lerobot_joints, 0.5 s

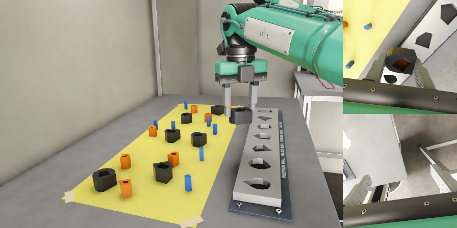R joints 116 65 -89 112 -70 108 -129, 480 -344 267, 0 0 -100, 0 -100 0, 110. L joints 76 79 -62 125 96 -103 -13, 431 393 139, 0 0 -100, -86 -52 0, 50. Torso joints 566. Base. Camera 309 1012 326, 43 -86 -29, -90 -43 -5
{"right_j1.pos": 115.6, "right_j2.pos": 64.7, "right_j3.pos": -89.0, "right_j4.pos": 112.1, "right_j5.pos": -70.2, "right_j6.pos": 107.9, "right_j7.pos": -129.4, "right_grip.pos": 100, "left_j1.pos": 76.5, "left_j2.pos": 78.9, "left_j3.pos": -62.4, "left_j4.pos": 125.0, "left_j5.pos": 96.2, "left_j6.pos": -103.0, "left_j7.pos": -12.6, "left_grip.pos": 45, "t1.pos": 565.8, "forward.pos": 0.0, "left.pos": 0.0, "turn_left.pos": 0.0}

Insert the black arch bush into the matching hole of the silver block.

{"right_j1.pos": 115.6, "right_j2.pos": 64.7, "right_j3.pos": -89.0, "right_j4.pos": 112.1, "right_j5.pos": -70.1, "right_j6.pos": 107.9, "right_j7.pos": -129.4, "right_grip.pos": 100, "left_j1.pos": 85.8, "left_j2.pos": 77.0, "left_j3.pos": -71.6, "left_j4.pos": 124.5, "left_j5.pos": 97.3, "left_j6.pos": -102.1, "left_j7.pos": -14.5, "left_grip.pos": 36, "t1.pos": 565.0, "forward.pos": -0.1, "left.pos": -0.1, "turn_left.pos": 0.0}
